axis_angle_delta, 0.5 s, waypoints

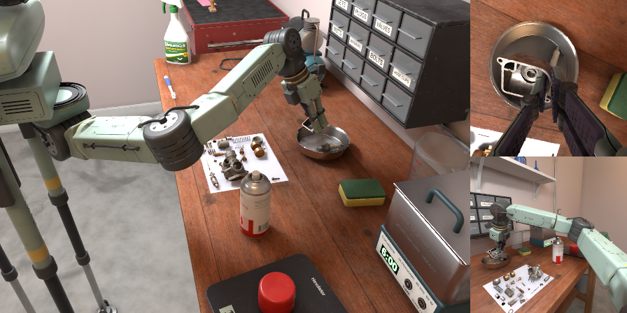R 862 -70 99, 43 -10 -89, 33 -91 26, 6. Camera 440 -883 645, 19 78 -59, 97 -24 -1

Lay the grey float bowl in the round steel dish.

position: 0.0 -0.1 -2.2; rotation: 0.26 -0.90 0.36 0.2; gripper: 0.0
